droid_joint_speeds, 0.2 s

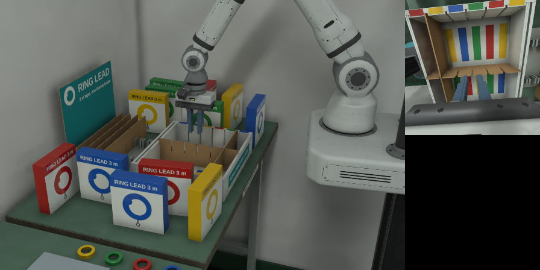R joints -5 31 120 0 30 -78, 511 37 140, 0 0 -100, 99 -12 0, 18. Torso joints 579. Base. Camera 192 1380 772, 19 -88 -43, -98 -22 1

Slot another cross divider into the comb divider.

[0.11, 0.39, -0.78, 0.00, 0.39, -0.11, 0.84, 0.000, 0.000, 0.000, 0.00]
